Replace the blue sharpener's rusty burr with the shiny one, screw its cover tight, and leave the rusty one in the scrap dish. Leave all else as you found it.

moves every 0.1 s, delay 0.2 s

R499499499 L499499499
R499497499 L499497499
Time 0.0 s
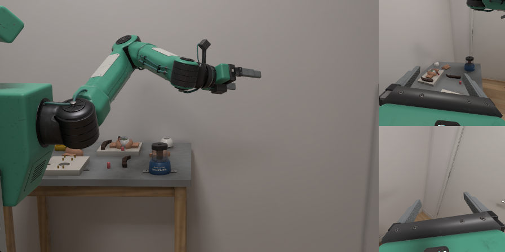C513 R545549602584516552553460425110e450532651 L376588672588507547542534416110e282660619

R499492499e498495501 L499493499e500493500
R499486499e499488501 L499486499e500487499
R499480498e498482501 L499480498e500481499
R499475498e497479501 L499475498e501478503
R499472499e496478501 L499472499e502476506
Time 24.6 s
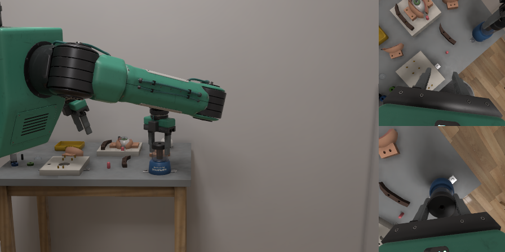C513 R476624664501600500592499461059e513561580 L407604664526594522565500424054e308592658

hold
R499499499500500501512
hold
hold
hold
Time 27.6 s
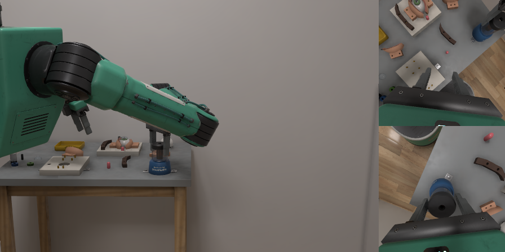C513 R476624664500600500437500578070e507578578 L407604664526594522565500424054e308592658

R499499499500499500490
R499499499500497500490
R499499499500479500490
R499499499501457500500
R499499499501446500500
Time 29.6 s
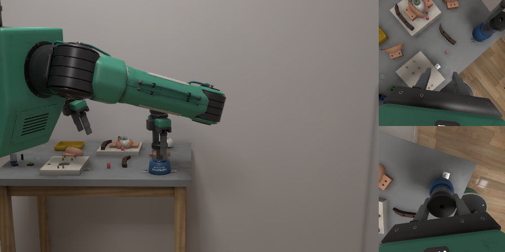C513 R476624664501600500553500415058e513563580 L407604664526594522565500424054e308592658

R499497499500464501500
R500500499
R500499500500498500500
hold
hold
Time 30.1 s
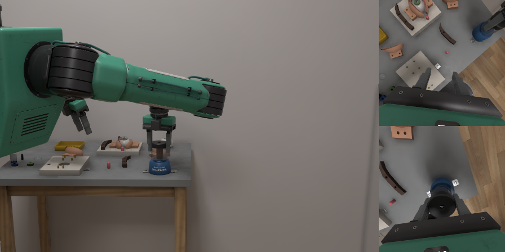C513 R475623664500600500596500473058e513560581 L407604664526594522565500424054e308592658

hold
R500485499
R500471499
R501459499
R502458498500502500500
R511468498502508500500
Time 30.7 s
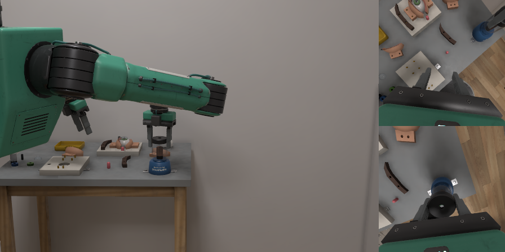C513 R476615665500600500596500473058e515555580 L407604664526594522565500424054e308592658

R521485496504515500500 L502499499
R527495496505518500500 L516500499500501500500e512490509
R527499496505519500500 L532501498500502500500e526486512
R527500497505519500500 L545502498501502500500
R528500496505519500500 L553503497501503500500
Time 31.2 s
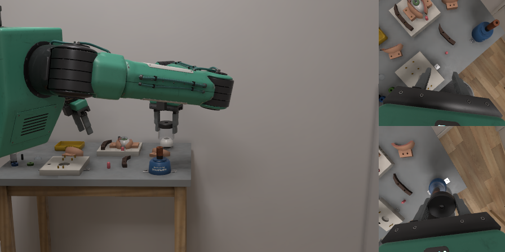C513 R485604663501600506588502453058e520552573 L411604664527594522564500423054e313589661

R527499496505519500500e508498485 L556502497501503499500
R527499496505519500500 L556502497500503499500
R526499496505519499500 L556502497500503499500
R526500496505519499500 L556502498501503499500
R526500497505519500500 L554504498501503499500
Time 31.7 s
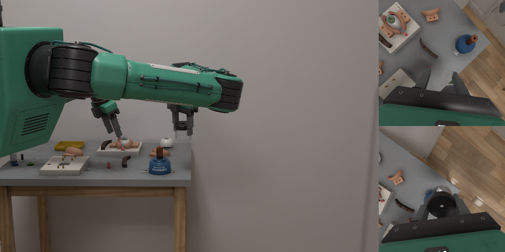C513 R500604662504599515566509425058e525552564 L440606663528594521560500420054e340586660

R527499496505519500500 L550506498501503499500
R527498496505519500500 L540508498
R526499496505519500500 L530510498
R526499497504519499500 L522511499
R525499497504518499500 L518511500
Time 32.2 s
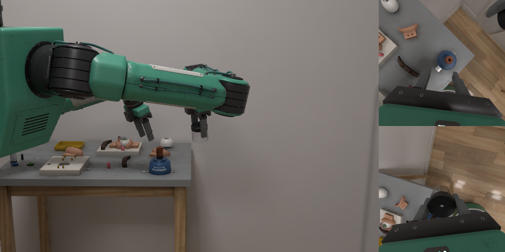C513 R515605660510597521536517408058e527553557 L466610662529594520557501418054e361582655

R521499497504515500500 L510507499500501499500
R515499497503511500500
R507498498 L498499499500500499500
hold
R499499500500501500500
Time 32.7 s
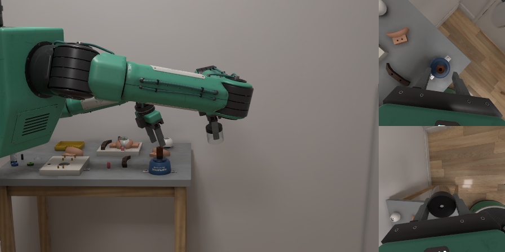C513 R527605659516596524511523403058e528554553 L473614662529593520556500417054e365582653

hold
hold
R498498499
hold
hold
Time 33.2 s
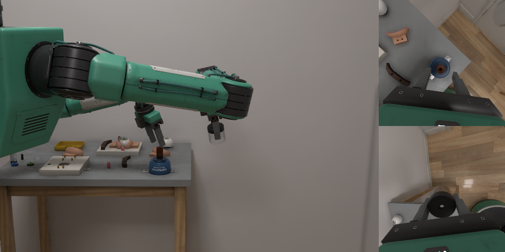C513 R527605659517596524509523403058e528554554 L473614662530593520556500417054e365582653

R498498499 L498498500
R497498499
hold
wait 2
L499507502500500500491
L499515504
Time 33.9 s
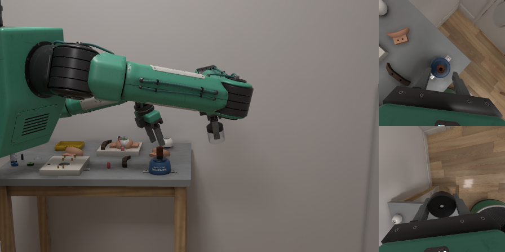C513 R526605659517596524509523403058e528554553 L473614662530593520556500417054e365582654

L501519504e502509493
L503518504
L504516503
L503513502
L501507501
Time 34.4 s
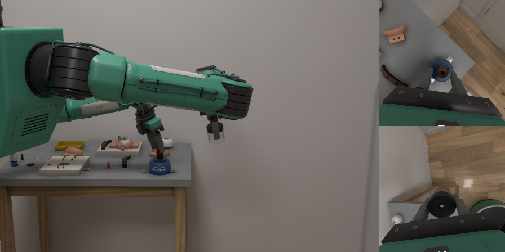C513 R526605659517596524510523403058e528554553 L474622665530593520556500417045e365585651

hold
hold
L499498499500500500460
L499499499500500500460
L499499500500500500460
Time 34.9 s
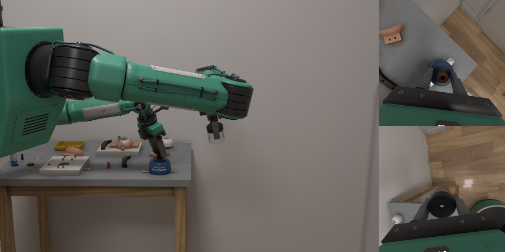C513 R526605659517596524510523403058e528554553 L475625665530593520556500417045e366586650

L498499500500500500475
hold
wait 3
L498487500
L496476502500498500500
L486468509500495500500
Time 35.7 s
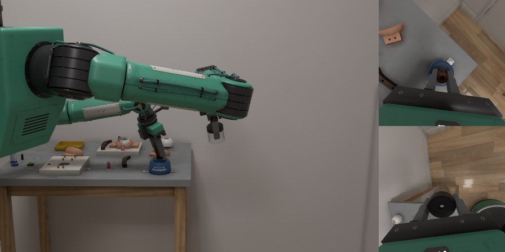C513 R526605659517596524510523403058e528554553 L475625665530593520556500417023e366586650

L476468516501492499500
L465478523500491499500
L458492528500492500500
L454499531500493501500
L454499530500493500500e464506510
